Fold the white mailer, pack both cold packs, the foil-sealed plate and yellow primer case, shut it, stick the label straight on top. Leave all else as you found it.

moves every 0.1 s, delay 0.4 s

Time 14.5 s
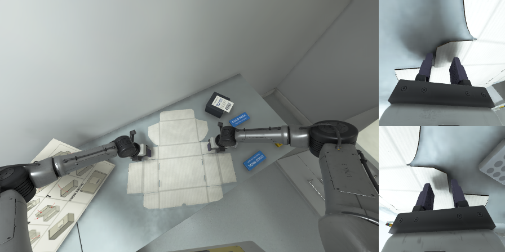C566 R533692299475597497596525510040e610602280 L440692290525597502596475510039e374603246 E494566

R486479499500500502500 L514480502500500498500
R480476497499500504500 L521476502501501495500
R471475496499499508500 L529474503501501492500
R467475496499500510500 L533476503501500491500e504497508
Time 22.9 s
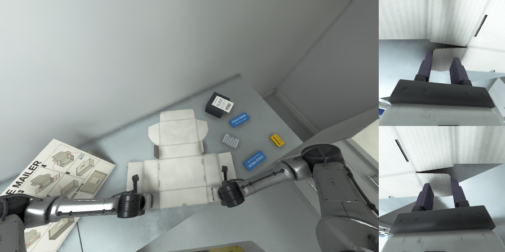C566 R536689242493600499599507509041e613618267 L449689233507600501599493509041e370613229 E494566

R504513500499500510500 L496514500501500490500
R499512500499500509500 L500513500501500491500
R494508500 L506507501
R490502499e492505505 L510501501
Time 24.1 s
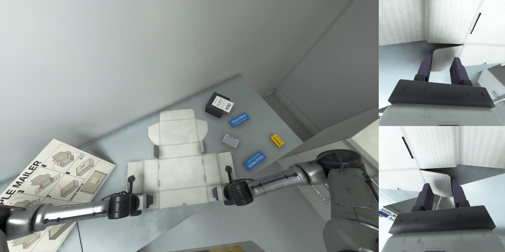C566 R533688241470595497595530509040e621615262 L451688233530595503595470509040e365608223 E494566

R457506496500500503500e463525508 L542506504
R462517496e463525505 L538517504
R473523497500500501500e471520501 L529523503
R482523498 L519523501
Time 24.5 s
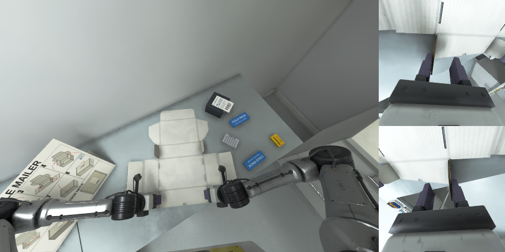C566 R522679240461592496591540509040e616617265 L463679235539592504591461509039e368611227 E494566

R489523499 L510523500
R494519499 L505519500
R499504500 L500505500
R503492500 L497492500
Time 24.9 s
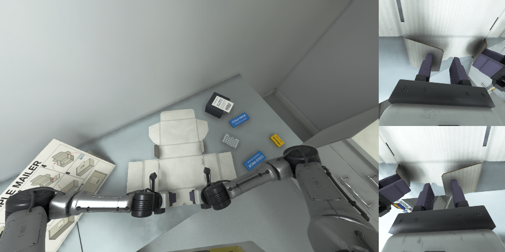C566 R506685239458591496590542509040e601627268 L479685236542591504590458509039e380623234 E494566

R508482501 L492481499e489488502
R515474502500500500500 L485474499
R521473503500500499500e520481506 L478473499500500501500
R527475503500500497500e522479505 L473476498499500503500
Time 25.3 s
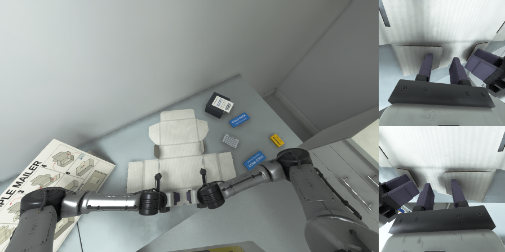C566 R503691239458591496590542509040e598630266 L481691236542591504590458509039e383627233 E494566

R531483503501500491500e518481505 L469483499499500508500
R531492502502500487500e510486504 L469490503498501513486
R521499502507501487500e498498503 L476494516493502514500
R511502502512502488500 L486494531487502512500
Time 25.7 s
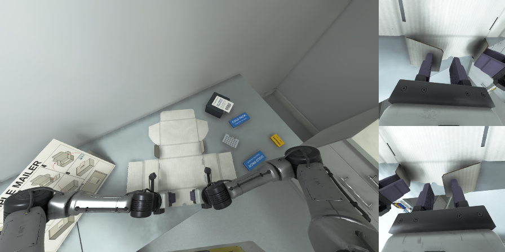C566 R509681239458591496590542509040e604625268 L476681236541591504590458509039e377620233 E494566

R505503502515502489500 L491492540485502511500
R504503502515502489500 L492491541484502511500
R504503500515502489500 L492492541483502511500
R504503501516502490486 L492493542483502509500
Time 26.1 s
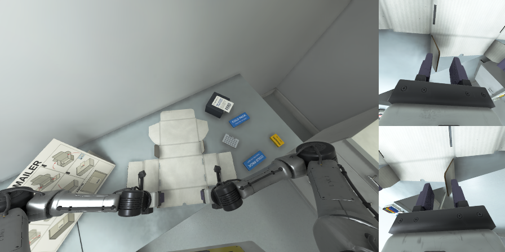C566 R521677240472596500596528509040e609620269 L464676238527596499596473509039e372612235 E494566

R503504502517502493500e479515497 L493496543482502506500
R502505502517502496500e482514496 L494500542481501504500
R501506502518501499500e486513493 L496503543481501501500
R500507502518500501500e493515486 L496506543481500499500
